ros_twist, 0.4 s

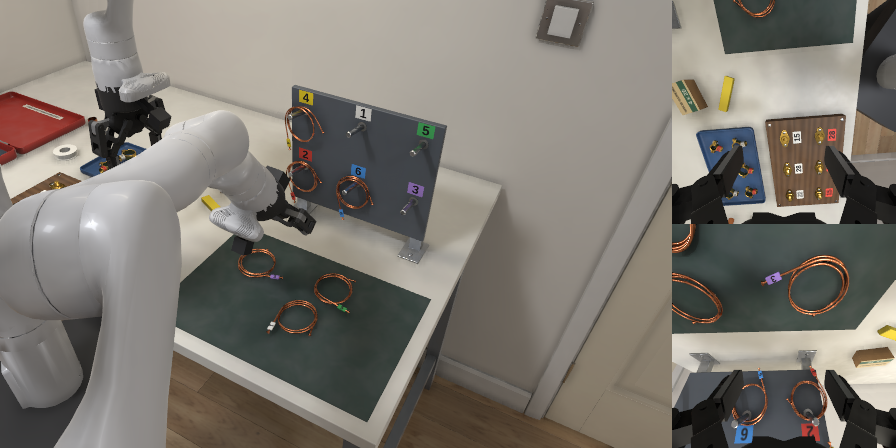R 492 375 106, 48 35 -80, -56 83 2, 85. L 285 561 187, 0 0 -100, -87 -50 1, 85. Camera 205 -308 687, 39 68 -62, 88 -47 5

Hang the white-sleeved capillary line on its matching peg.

right_twist: {linear: {x: -0.044, y: -0.163, z: -0.051}, angular: {x: -0.46, y: 0.59, z: 0.08}}
right_gripper: {position: 0.085}
left_twist: {linear: {x: 0.000, y: 0.000, z: 0.000}, angular: {x: 0.00, y: 0.00, z: 0.00}}
left_gripper: {position: 0.085}
